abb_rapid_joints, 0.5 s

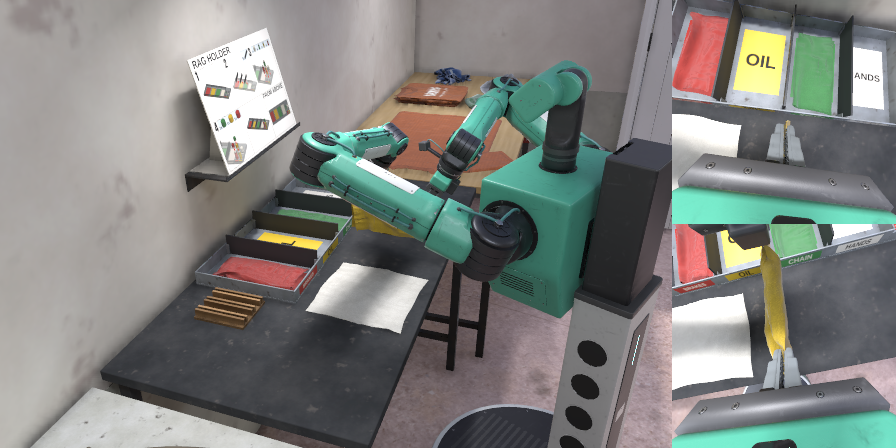R joints 105 27 -91 136 -104 84 -89, 422 -28 170, 43 16 -89, 34 -94 -1, 3. L joints 112 20 -106 105 79 -85 105, 609 47 170, 46 18 -87, 35 -94 -1, 3. Torso joints 551. Base. Camera -457 1213 922, 62 -63 -47, -72 -69 -3
T_ROB_R: MoveAbsJ [105.4,27.4,-90.9,136.0,-103.6,83.8,-89.4], vmax, fine, tool0;
T_ROB_R: g_MoveTo 3.2;
T_ROB_L: MoveAbsJ [111.6,19.8,-105.6,105.0,78.6,-84.5,105.3], vmax, fine, tool0;
T_ROB_L: g_MoveTo 3.0;
Set_torso [551.4];
Set_base [0.0,0.0,0.0];

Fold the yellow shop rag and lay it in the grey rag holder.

T_ROB_R: MoveAbsJ [105.4,27.4,-90.9,136.0,-103.5,83.9,-89.4], vmax, fine, tool0;
T_ROB_R: g_MoveTo 4.4;
T_ROB_L: MoveAbsJ [111.6,19.9,-105.6,105.0,78.5,-84.5,105.3], vmax, fine, tool0;
T_ROB_L: g_MoveTo 4.0;
Set_base [12.6,-26.7,-0.3];
